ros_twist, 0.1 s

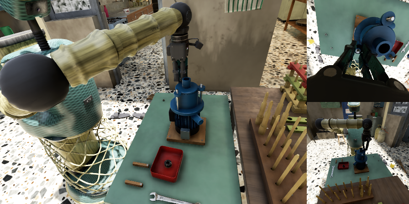R 677 125 267, -1 0 -100, 9 -100 0, 18. Camera 891 -493 597, -42 71 -57, 89 43 -13

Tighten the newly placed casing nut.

twist: {linear: {x: 0.000, y: -0.001, z: 0.000}, angular: {x: 0.00, y: 0.00, z: 1.21}}
gripper: {position: 0.000}
